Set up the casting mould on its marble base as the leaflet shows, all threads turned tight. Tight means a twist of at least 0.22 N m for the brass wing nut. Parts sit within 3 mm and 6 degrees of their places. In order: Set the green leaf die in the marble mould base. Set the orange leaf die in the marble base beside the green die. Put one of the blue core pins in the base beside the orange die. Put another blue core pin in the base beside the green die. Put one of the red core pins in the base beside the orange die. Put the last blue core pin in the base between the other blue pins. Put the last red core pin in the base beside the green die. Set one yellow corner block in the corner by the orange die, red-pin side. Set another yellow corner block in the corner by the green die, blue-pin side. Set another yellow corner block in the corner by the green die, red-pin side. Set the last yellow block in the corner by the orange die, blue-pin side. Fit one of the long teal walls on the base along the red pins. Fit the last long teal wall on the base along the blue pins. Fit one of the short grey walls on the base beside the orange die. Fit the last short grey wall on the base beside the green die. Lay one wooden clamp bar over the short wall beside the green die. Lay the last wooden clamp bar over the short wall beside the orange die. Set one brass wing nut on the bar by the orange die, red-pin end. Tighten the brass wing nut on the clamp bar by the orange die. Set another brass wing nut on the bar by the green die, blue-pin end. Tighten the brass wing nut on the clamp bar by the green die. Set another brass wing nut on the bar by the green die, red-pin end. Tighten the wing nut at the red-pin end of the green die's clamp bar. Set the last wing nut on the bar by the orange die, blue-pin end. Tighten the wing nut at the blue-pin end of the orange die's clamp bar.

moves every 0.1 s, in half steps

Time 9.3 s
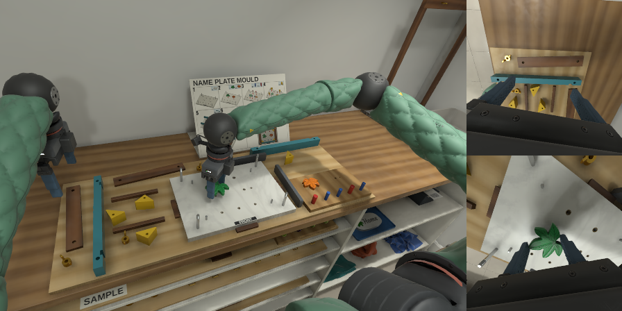C537 R503651394500600500541500591061e620579442 L411623369500600501480500598110e447600252

R490516497
hold
hold
R502496499
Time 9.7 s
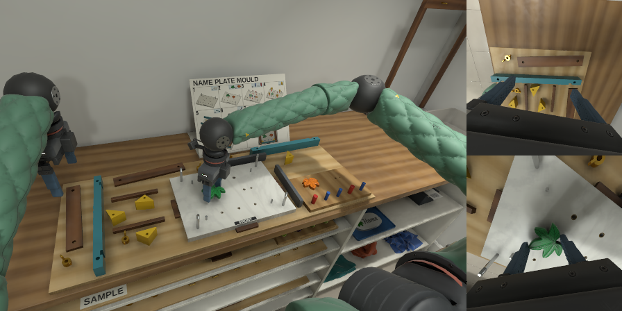C537 R502653394500600500541500591061e619580441 L411623369500600500480500598110e447600252

hold
hold
hold
hold
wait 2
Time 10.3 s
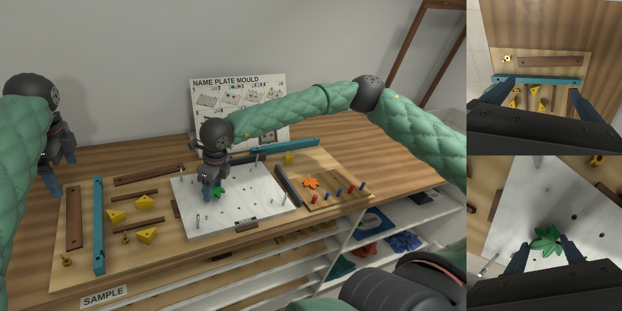C537 R502653394500600500541500591061e618580441 L411623369500600500480500598110e447600252

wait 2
R502500499
R502504499
R502506499499500502500
R502508499
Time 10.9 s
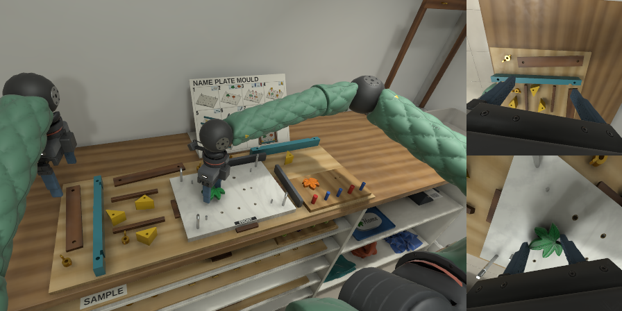C537 R502654394499600500541501591061e619581442 L411623369500600500480500598110e447600252

R502508499
R502508499
R502508499
R502508499
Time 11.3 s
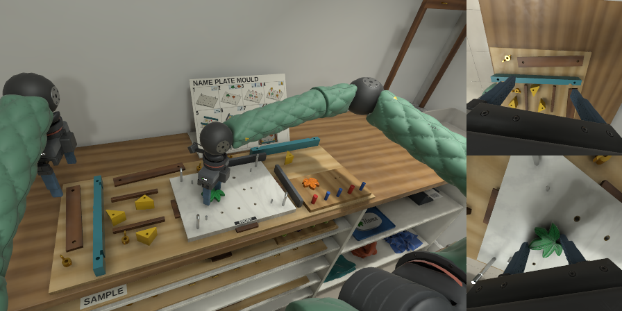C537 R502656394499600499541501591061e618582442 L411623369500600500480500598110e447600252

R502506499
hold
R502498499500500500511
hold
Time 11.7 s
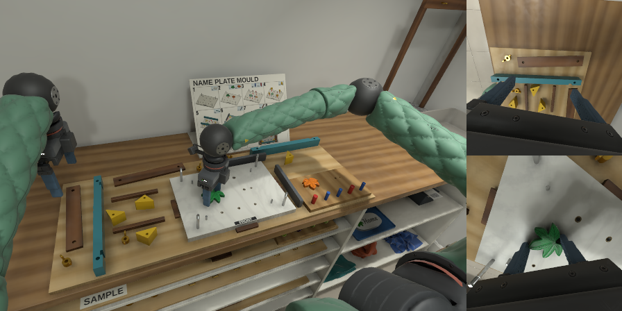C537 R502658394499600500541501591061e618583442 L411623369500600501480499598110e447600252

hold
hold
hold
hold
R504482499
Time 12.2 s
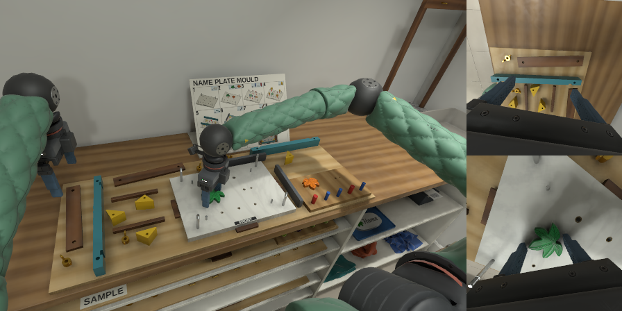C537 R502658394499600499541501591072e618583442 L411623369500600500480500598110e447600252

R508468500500506500500
R528464505500522500500
R552468514500540500491
R579474523500562500500
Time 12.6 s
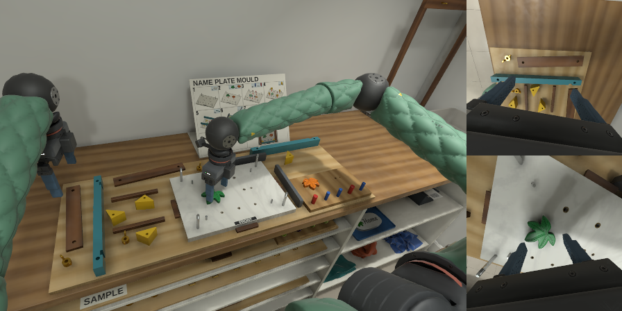C537 R507652395499600500555501584071e624578444 L411623369500600501480499598110e447600252

R597484526500578500500e572472532
R602492527498584499500e579468529
R601496525498584499500
R602496527499584498500
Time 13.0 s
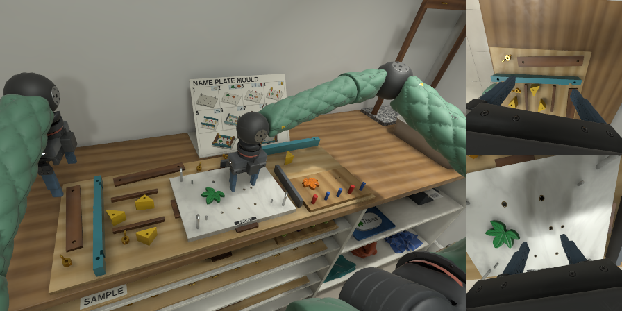C537 R525650401499600499589501545063e643570451 L411623369500600500480500598110e447601252

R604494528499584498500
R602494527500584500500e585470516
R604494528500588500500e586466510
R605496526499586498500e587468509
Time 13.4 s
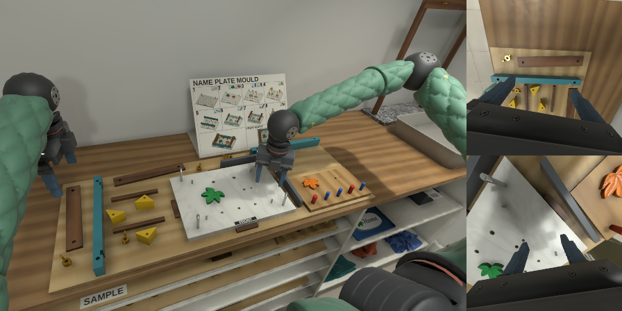C537 R550650407499600500597501476063e663562455 L411623369500600501480499598110e447601252

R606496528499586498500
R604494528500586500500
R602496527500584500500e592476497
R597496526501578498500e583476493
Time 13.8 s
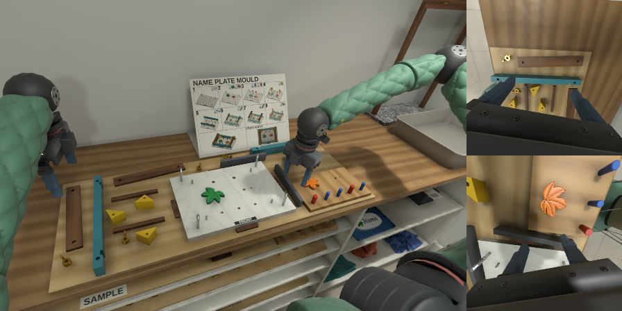C537 R572649414499600500563501423063e686555455 L411623369500600500480500598110e447600252

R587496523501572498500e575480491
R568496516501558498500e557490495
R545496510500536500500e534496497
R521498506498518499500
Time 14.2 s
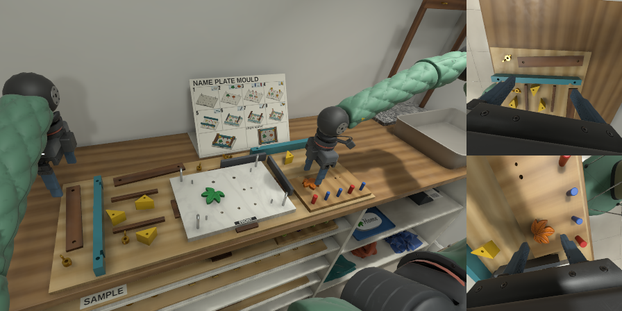C537 R586649418499600500526500403063e701551453 L411622369500600501480499598110e447600252

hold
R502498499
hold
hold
